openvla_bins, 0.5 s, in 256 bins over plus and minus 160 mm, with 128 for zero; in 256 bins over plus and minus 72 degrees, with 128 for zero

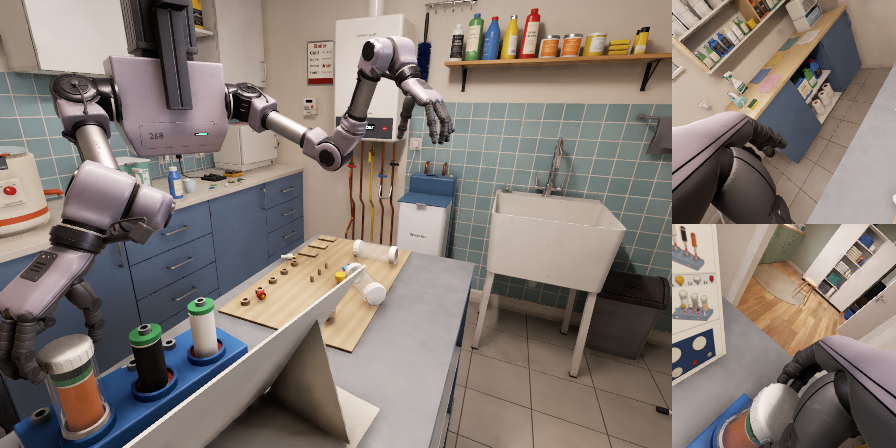R -363 171 457, -2 94 34, -36 31 -88, 62, tips 15 7 125, 24 84 126, 5 84 125, -11 40 63, -27 38 57. L 203 -215 842, -1 94 33, -61 -27 75, 96, tips 15 12 123, 26 -105 124, 5 -106 125, -16 -106 122, -40 -102 103. Base. Camera 496, 1 -94 -33

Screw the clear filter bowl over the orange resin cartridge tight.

130 128 129 129 32 95 160 128 128 128 128 128 128 128 128 128 128 128 129 128 128 130 128 128 128 128 128 128 255 128 128 128 128 128 128 128 128 128 128 128 128 128 128 128 128 128 128
